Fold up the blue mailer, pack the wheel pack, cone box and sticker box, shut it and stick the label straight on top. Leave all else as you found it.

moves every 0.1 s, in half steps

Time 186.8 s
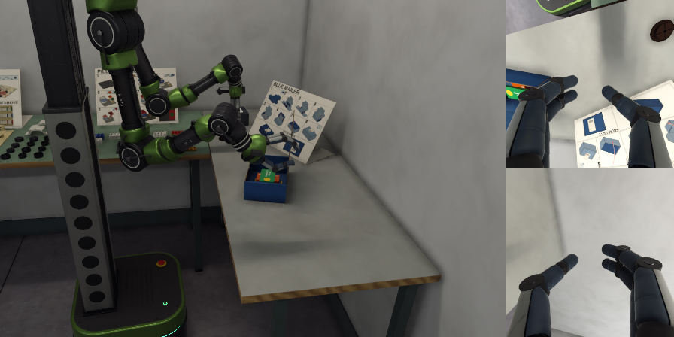C528 R536632521596522520519403515033t500474646i512525647m488525646e416644543 L494659676507598483514515598034t500526645i512475647m488475647e409640658

R506514553448424495500 L607466429490546496500
R506512552449422492500 L607466429492550497500
R507512549449422492500 L607466429490552497500
R508512546451422492500 L606466431490554496500
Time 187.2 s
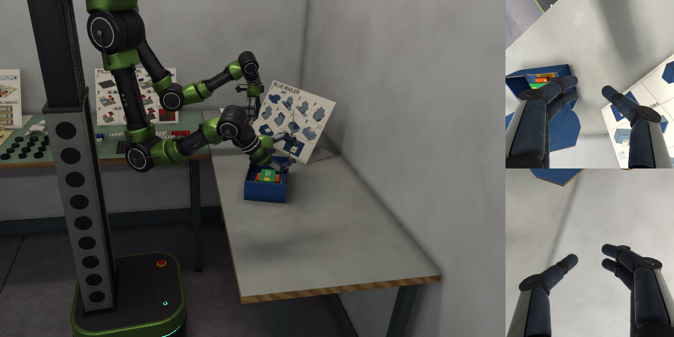C528 R538634531580529553500412548033t500474646i512525647m488525646e422643540 L513654663502597477542520588034t500526645i512475647m488475647e424633657

R507512545451422492500 L606468431490556496500
R509512544453422491500 L609468433489558494500
R508512542454420488500 L608470431487560494500
R510512541456420487500 L609470433485560495500
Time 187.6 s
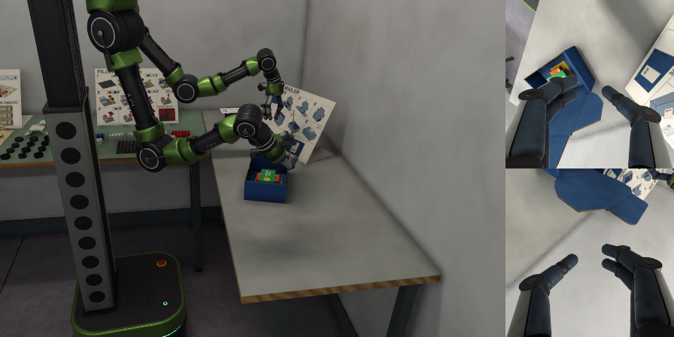C528 R539637538551542575468429562033t500474646i512525647m488525646e432640537 L532649651494596471570525567034t500526645i512475647m488475647e440623655

R510512537459420489500 L608472435483560496500
R510510535463428489500 L598476443483554500500
R509508529468436491500 L582482452483546505500
R507508527472442490500 L568486460485538510500
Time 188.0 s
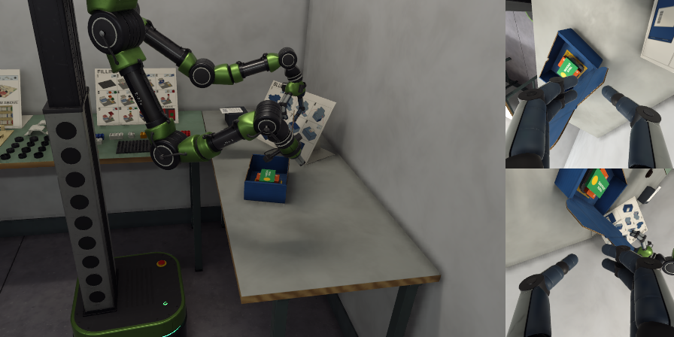C528 R540640544521557580438444556033t500474646i512525647m488525646e443636535 L549645641482592466586532539034t500526645i512475647m488475647e456606654

R509510529472438490500 L543488474489526509500
R511512532469428487500 L521492487
R514514535468420485500
R514514535468416485500
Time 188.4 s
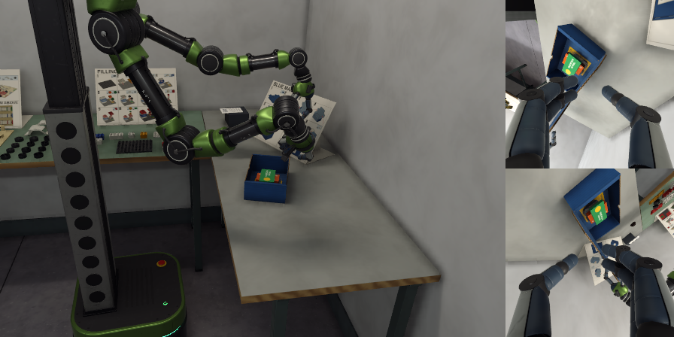C528 R542643549492570571415458532033t500474646i512525647m488525646e453632535 L553644638476590464588536530034t500526645i512475647m488475647e464593654

R514514535470416484500
R514514535474418484500
R510510524482440488500
R505506513491468493500
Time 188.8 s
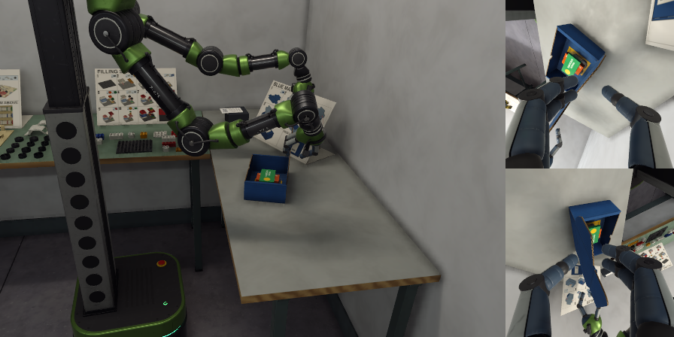C528 R544645554471580553406467497033t500474646i512525647m488525646e463625537 L553644638476590464588536531034t500526645i512475647m488475647e464593654

R500500504497490497500
R496498501
hold
hold
